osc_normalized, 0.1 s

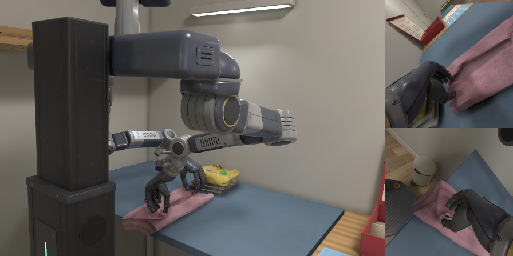R 274 114 43, 5 -16 -99, -16 97 -17, 32, tips 15 23 124, 21 70 125, 4 70 125, -13 71 122, -28 73 109. L 538 182 30, 5 -15 -99, -8 99 -15, 30, tips 15 -24 124, 21 -69 125, 4 -69 125, -12 -70 122, -28 -72 109. Base. Camera -482 -603 484, 78 61 -16, 62 -78 4

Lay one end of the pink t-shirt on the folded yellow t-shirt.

[0.002, -0.024, 0.002, 0.000, 0.000, 0.000, 0.34, 0.000, 0.000, 0.000, 0.000, 0.000, 0.000, 0.000, 0.000, 0.000, 0.000, 0.000, 0.000, 0.000, 0.000, 0.000, 0.001, -0.017, 0.001, 0.000, 0.000, 0.000, 0.37, 0.000, 0.000, 0.000, 0.000, 0.000, 0.000, 0.000, 0.000, 0.000, 0.000, 0.000, 0.000, 0.000, 0.000, 0.000, 0.000, 0.000, 0.000]
